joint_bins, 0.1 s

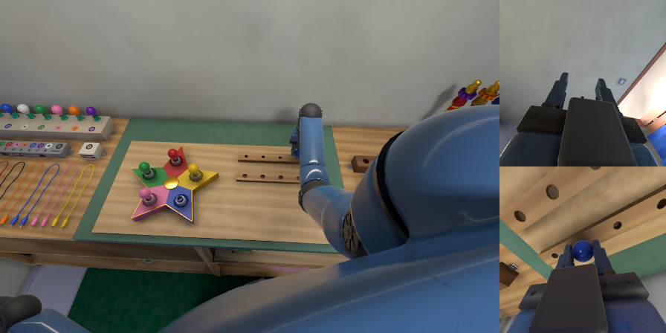R joints 34 27 71 0 -98 -164, 509 -501 844, 0 0 -100, 76 65 0, 38. L joints 35 -5 106 114 28 73, 453 596 1023, 49 87 -2, -86 48 -15, 54. Torso joints 701. Base. Camera 93 -34 1617, 49 -27 -83, -48 -88 0

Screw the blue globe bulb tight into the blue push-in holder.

128 128 127 128 129 128 76 128 128 128 128 128 128 147 128 128 128 128
